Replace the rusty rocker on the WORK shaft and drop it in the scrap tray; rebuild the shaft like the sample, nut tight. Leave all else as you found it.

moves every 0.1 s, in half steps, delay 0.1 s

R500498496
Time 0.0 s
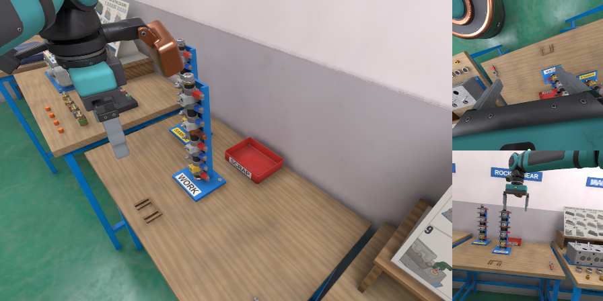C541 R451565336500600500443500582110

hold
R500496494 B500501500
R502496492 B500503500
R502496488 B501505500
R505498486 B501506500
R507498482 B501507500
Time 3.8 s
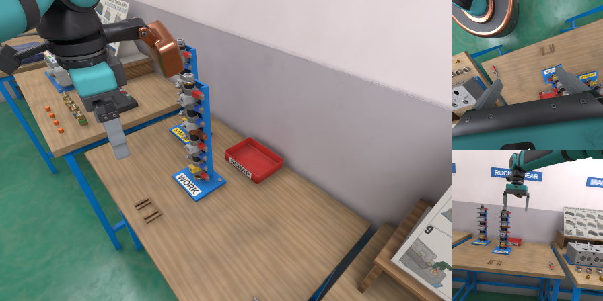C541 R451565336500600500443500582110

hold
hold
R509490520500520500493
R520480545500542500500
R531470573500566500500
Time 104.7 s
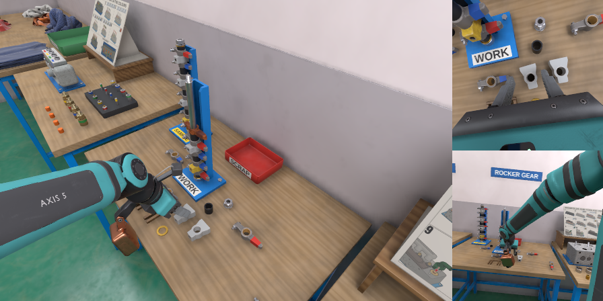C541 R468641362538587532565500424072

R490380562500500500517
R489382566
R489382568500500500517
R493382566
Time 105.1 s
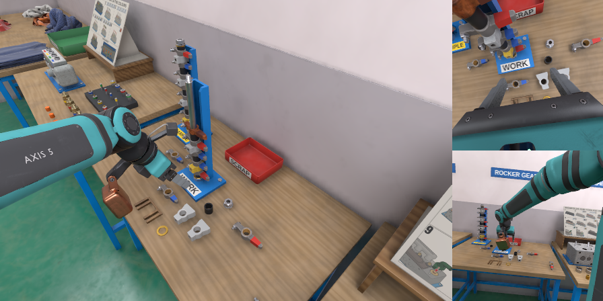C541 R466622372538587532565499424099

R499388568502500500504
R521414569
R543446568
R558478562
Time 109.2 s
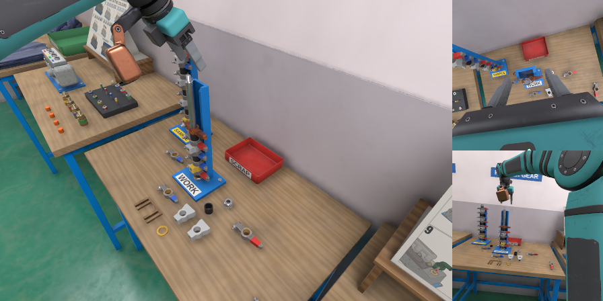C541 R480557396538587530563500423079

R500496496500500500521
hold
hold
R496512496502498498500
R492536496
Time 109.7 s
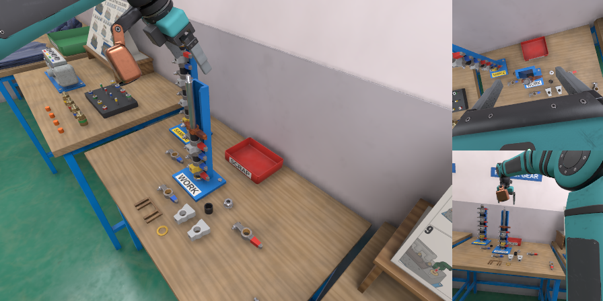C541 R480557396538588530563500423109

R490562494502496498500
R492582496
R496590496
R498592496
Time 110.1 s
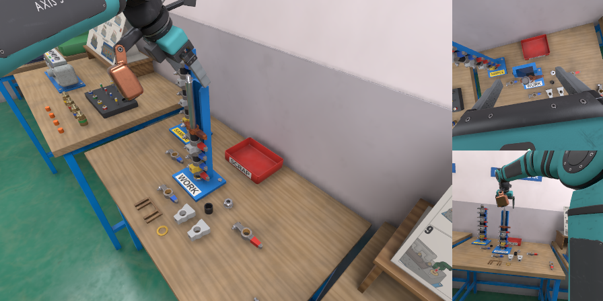C541 R479567396538587532565500424109

R500592496
R500594496
R500594496
R498594496
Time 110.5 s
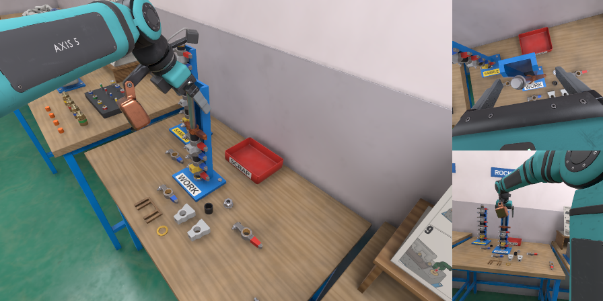C541 R479587396538587532565500424109

R498584496
R498572496
R500552498
R500534498
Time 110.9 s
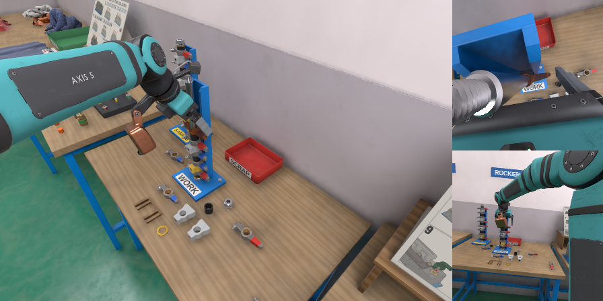C541 R479602395538587532565500424109

R500516498
R498504496
hold
hold
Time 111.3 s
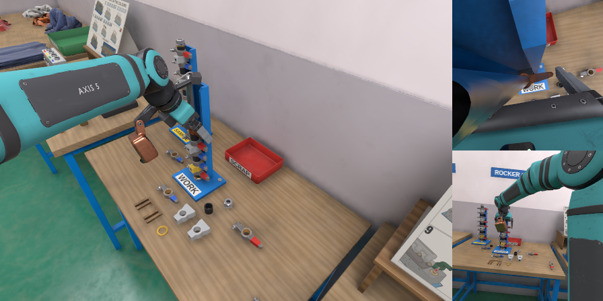C541 R479606395538587532565500424109

hold
R500498498502500500460
R500498498502500500460
R500496498500500500460
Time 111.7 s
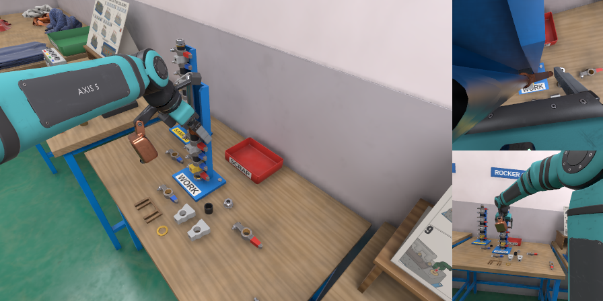C541 R479606395538587532565500424098

R500496498500500500490
R500494498500500500490
R500486498500500500490
R500474498
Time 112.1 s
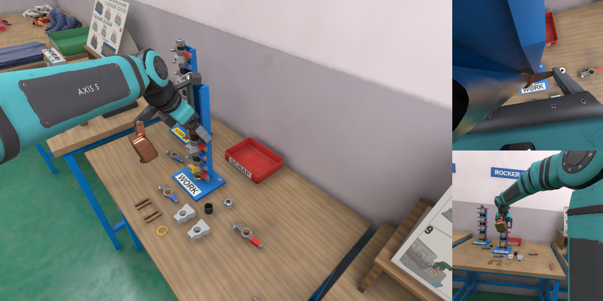C541 R479606395538587532565500424097

R500456498
R500438498502502498500
R500420498
R500404498
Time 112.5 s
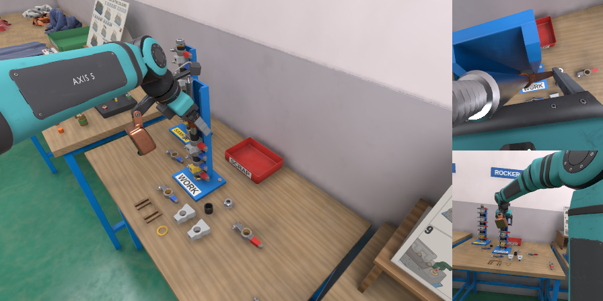C541 R479598395538587532564500424097

R500398498
R500398498
R500398498
R500398498
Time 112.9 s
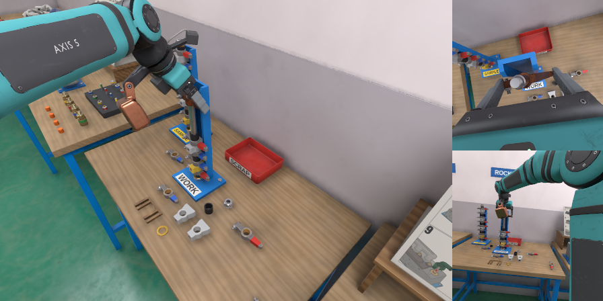C541 R479581395538587532564500423097

R500398496
R504402500500502500500
R516420509498508504500
R533448523494516510500
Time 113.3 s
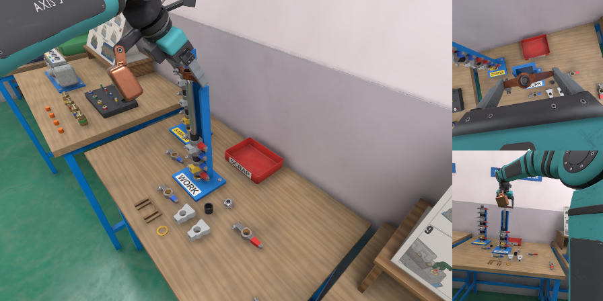C541 R479563396538587532564500423097

R553498538489526516500
R568536551487532518500
R574562555487536519500
R570568557489536522500
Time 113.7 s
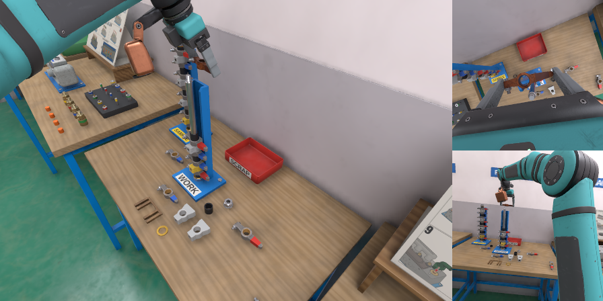C541 R490565405533593518548500412097

R566572555491538524500
R562578557491538524500
R560588554493536524500
R556596550495534522500
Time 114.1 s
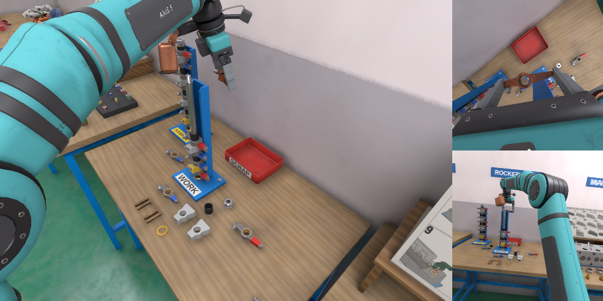C541 R501577414522597507528500404097

R553604536497530520500
R549612522497524516500
R546618504500516510500
R500496498502500496500
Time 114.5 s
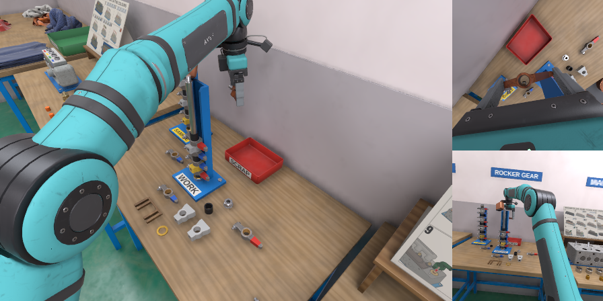C541 R508592420509600500513499401097

hold
hold
hold
hold
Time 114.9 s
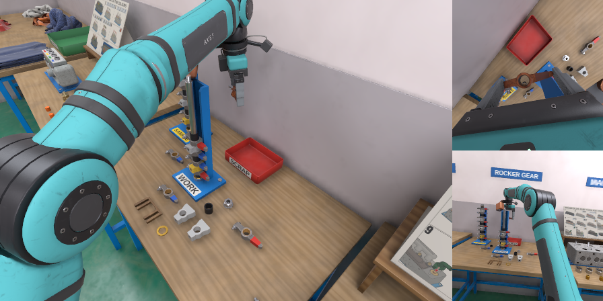C541 R508592420509600499513498401097

R502490500504504498500
R506486506506510500500
R510480508506514500500
R510480508502516502500
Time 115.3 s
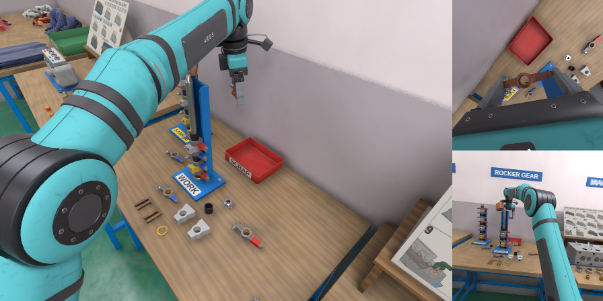C541 R509590421509600501508501400097

R510482508500518502500
R512484506500518504500
R518492503502520504500
R524504497502522504500
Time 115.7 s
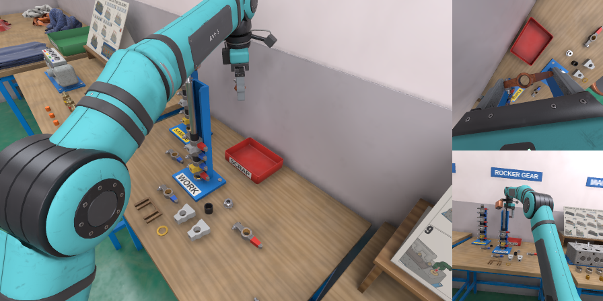C541 R511588423507600500498501400097

R534528489500526502500
R543550482500528502500
R543570476500524502500
R537580475502518502500
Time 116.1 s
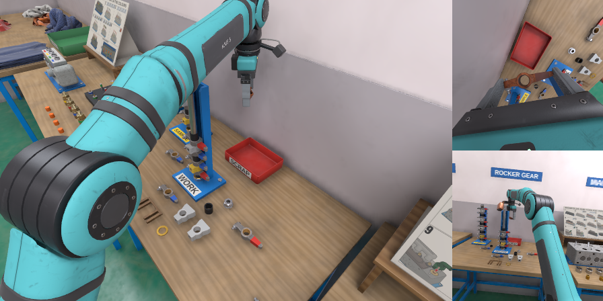C541 R518597421505600499480500402097

R529590477
R523598477
R517600479
R513598479
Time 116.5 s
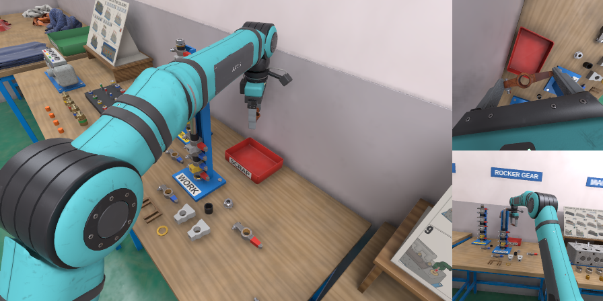C541 R523613417505600500476501403097

R511592482500498500500
R509588486
R504582492
R502578494
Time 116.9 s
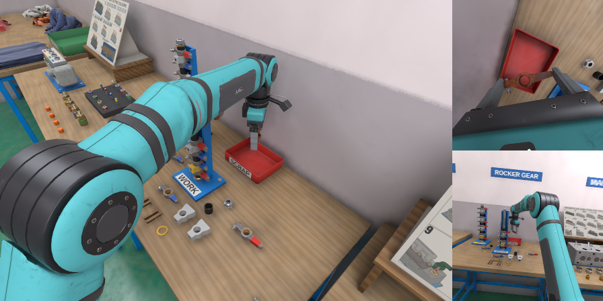C541 R525630415505600499477501403097

R500574496
R500572498
R500568498
R498562498
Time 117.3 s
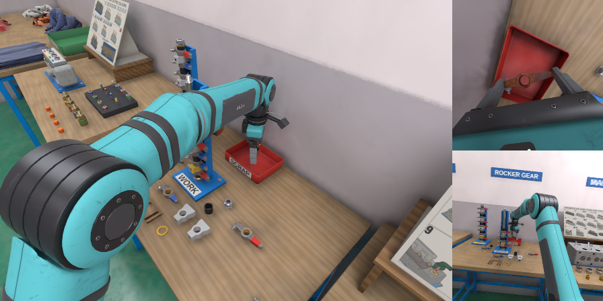C541 R525645415505600499477501403097

R498546498
R498530498
R500512498
hold
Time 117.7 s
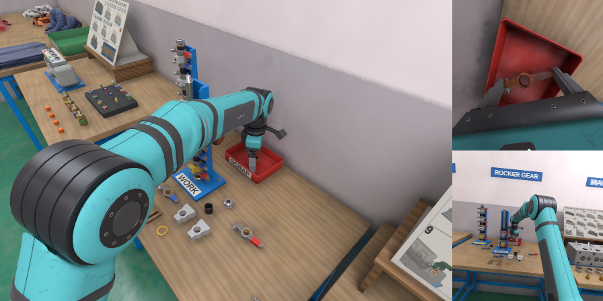C541 R525654415505600499477501403097

hold
hold
R498496498500500500514
R498496498500500500507
hold
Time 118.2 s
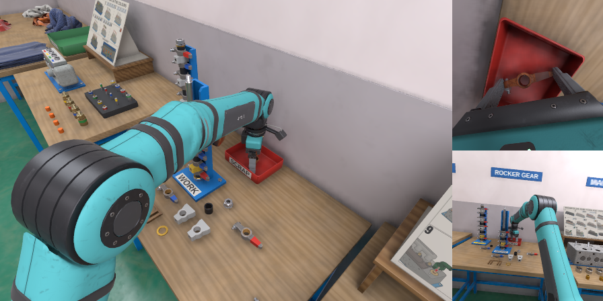C541 R525654415505600499477500403107

hold
R500482498
R500456498
R502428494502502500500
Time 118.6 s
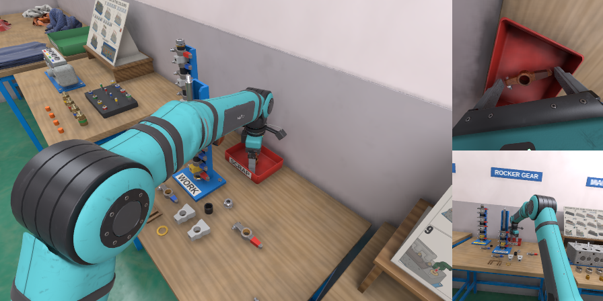C541 R525653415505600499477500403104

R507410486500508498500
R513418475500518498500
R522444459498530498500
R526468447498538498500
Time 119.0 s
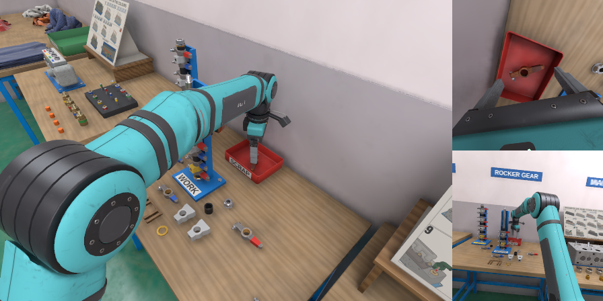C541 R527638411505600499467501406104

R530480441498542496500
R531482431498542494505
R534482411496540492500
R534484393494536492500
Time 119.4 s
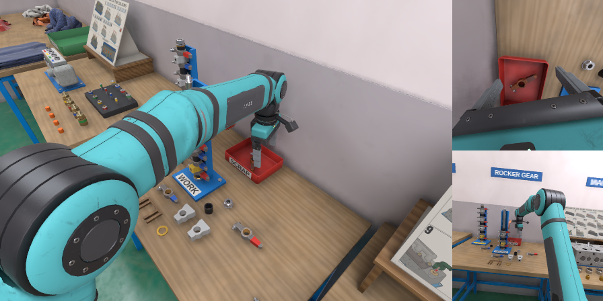C541 R533635399508600496444501417109

R533486381492532492500
R527490373492526490500
R515494371490524490500
R501498368488520490500
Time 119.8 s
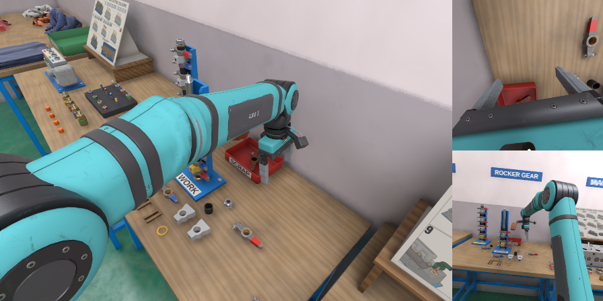C541 R538634380512599490431501428109

R483502371486518489500
R467506373486516489500
R455508376486514489500
R451510378488512490500
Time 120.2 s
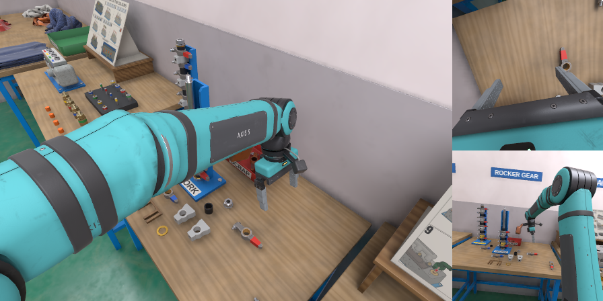C541 R534635357517597481423501436109

R451510380486512491500
R451510380486512491500
R449510380486512491500
R449510378486512491500
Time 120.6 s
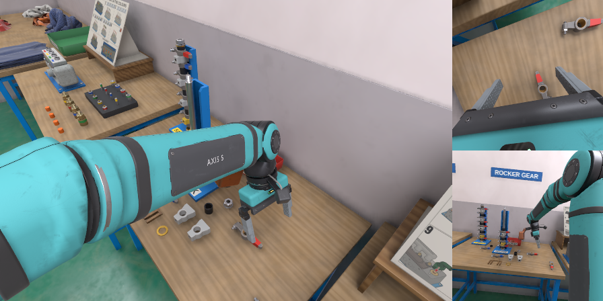C541 R526637335521594472418501442109

R449510378486512491500
R451510380486512493500
R449510380486512493500
R453514386486512493500
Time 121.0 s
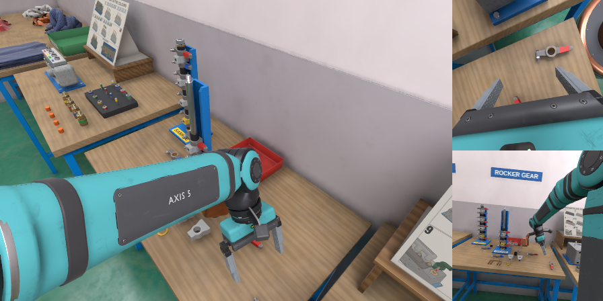C541 R515640310523589462414501449109

R456524398486512493500
R469532425
R482534457494504498500
R493528484498502500500
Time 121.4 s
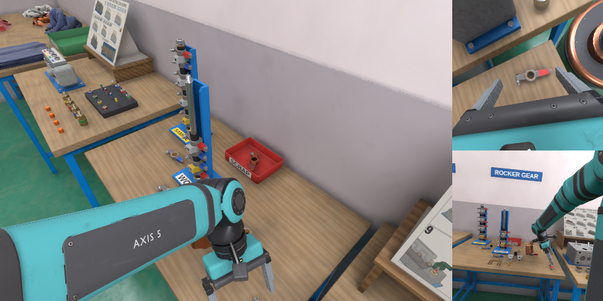C541 R509645295524586455411501454109

hold
hold
hold
R496516492
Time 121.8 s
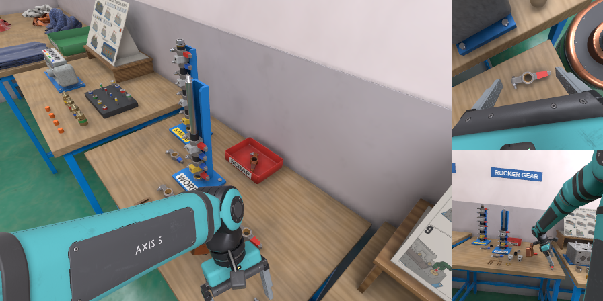C541 R509647295524586455411501454109

R496534488500502502500
R496542488
R498536494
R498524498
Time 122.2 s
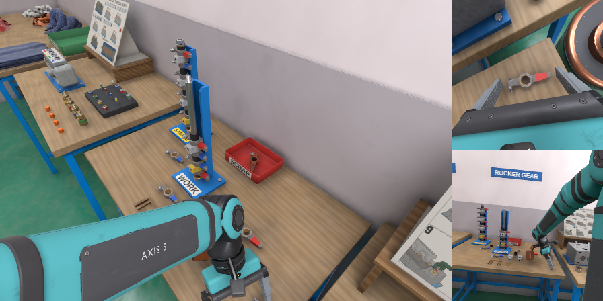C541 R509654294523586454411500455109

R498514500
hold
hold
R500498498
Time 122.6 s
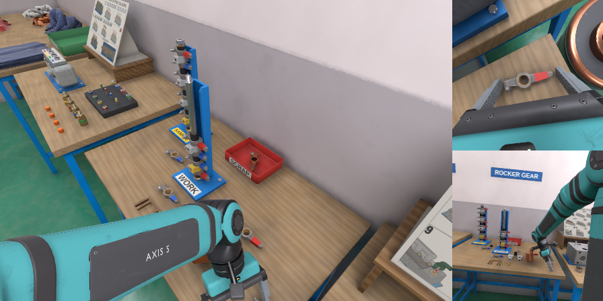C541 R509656294523586454411500455109

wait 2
R498498498502500500460
R498498498502500500460
R498498498500500500460
R500498500500500500490
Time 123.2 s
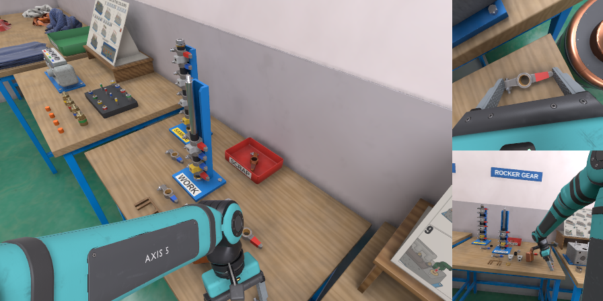C541 R509656294523586455411500455097

R500494500500500500490
R500470500502500500490
R498440502502498500500
R493410520502488498500
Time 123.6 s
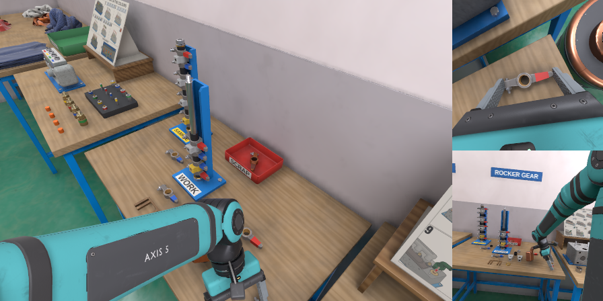C541 R509653294523587455411500455097

R486394541500476498500
R481392567498464500500
R479398581498456500500
R476404587500452500500
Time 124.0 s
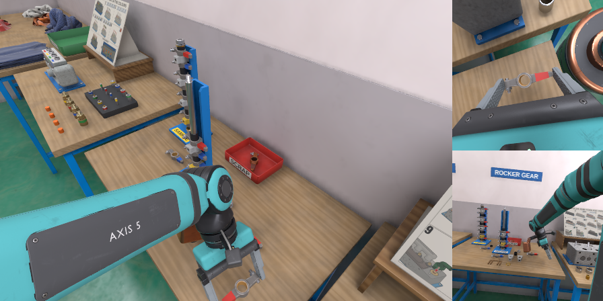C541 R506633305531586461422500438097

R476404589500452500500
R476402589500452500500
R476402591500452500500
R474402591502450498500
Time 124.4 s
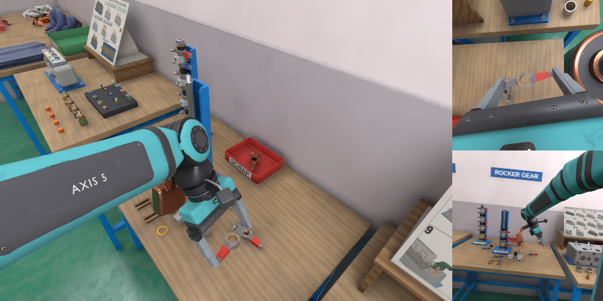C541 R502618319541586470441500419097

R474402589502450498500
R474402589500450498500
R474404591500452500500
R474404591500452500500
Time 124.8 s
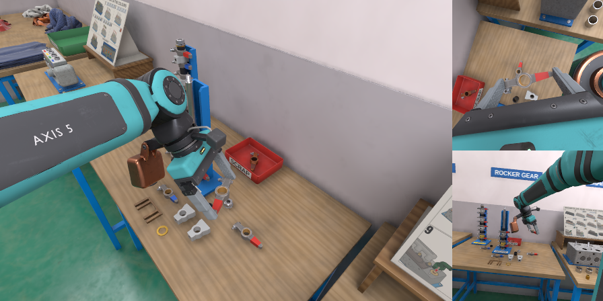C541 R497600336548586484469500405097

R472404591502452500500
R472402589502450500500
R470402589502450498500
R472402589500450498500
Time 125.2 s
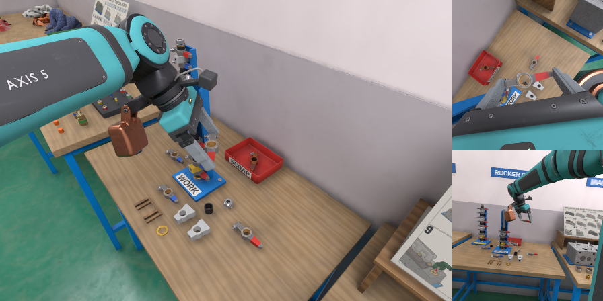C541 R492583353550587500500500400097

R470402591502452498500
R470404593502450500500
R468408595502450500500
R466422601502450500500
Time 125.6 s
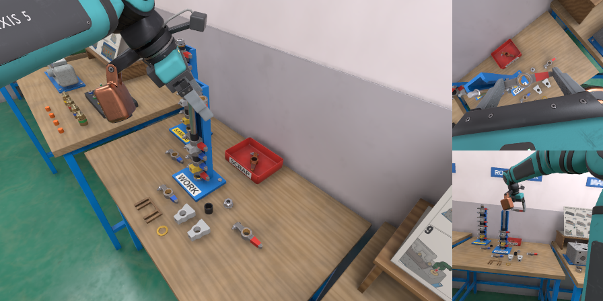C541 R487566370548586516531500405097

R464438605502450498500
R464466603502454498500
R468490591502460498500
R478514561502474500500
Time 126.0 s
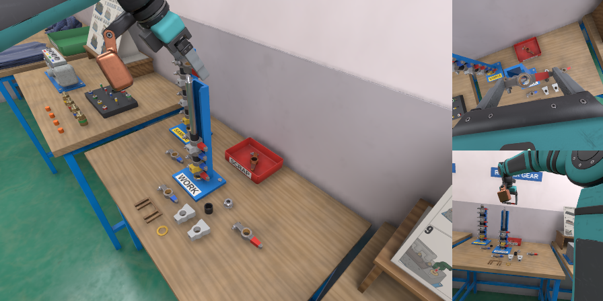C541 R480557391541586531560500420097

R489526530
R498520504
hold
hold
